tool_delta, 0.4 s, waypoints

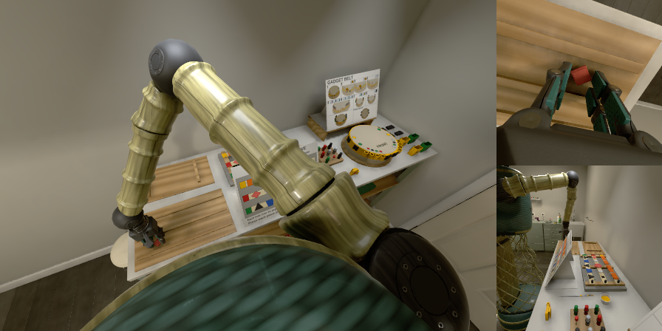R -392 783 253, 0 100 0, -93 0 -36, 35. Base. Head -27 50. Camera 818, 0 76 65, 100 0 0

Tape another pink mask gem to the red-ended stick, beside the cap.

R500500489500500500501 B500500500
